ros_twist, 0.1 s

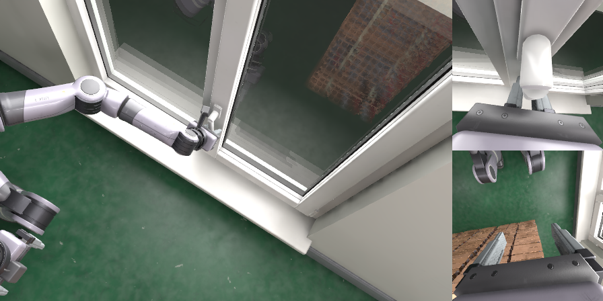R 396 74 846, 0 0 -100, 0 100 0, 94. L 505 686 515, 10 68 -73, 99 -9 6, 21. Camera 707 182 1711, -10 36 -93, 85 52 11

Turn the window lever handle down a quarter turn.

right_twist: {linear: {x: 0.000, y: 0.000, z: 0.000}, angular: {x: 0.00, y: 0.00, z: 0.00}}
right_gripper: {position: 0.094}
left_twist: {linear: {x: -0.053, y: 0.000, z: 0.008}, angular: {x: 0.04, y: 0.50, z: -0.01}}
left_gripper: {position: 0.000}
